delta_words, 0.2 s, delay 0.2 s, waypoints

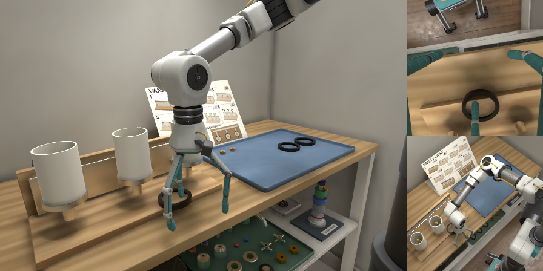R -34 323 485, 0 100 0, -100 0 7, 129, tips 0 -71 200, 62 35 200, -62 36 200. Base. Camera 369, -1 30 95, 100 3 0

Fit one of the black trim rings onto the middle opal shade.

R left 1 up 8 away 1 tipaway 0 open 1t500500500i500500500 B500499500
